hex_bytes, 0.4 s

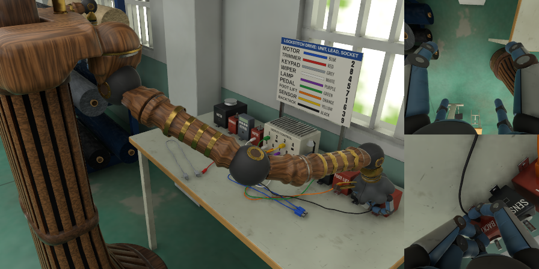R 600 802 976, 34 91 23, 75 -41 53, 0, tips 0 33 125, 10 -6 163, -1 -29 69, -10 -6 164. L -581 477 1859, 0 100 0, 99 0 -14, 195, tips 0 110 179, 110 0 179, 0 -110 179, -110 0 179. Base. Camera 1640, -1 45 89, 100 2 0

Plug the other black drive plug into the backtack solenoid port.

7FA874813800800800FFF8008008008008008008008008008008008008008008008008008000008008008008008008008008008008008008007FE8007FD
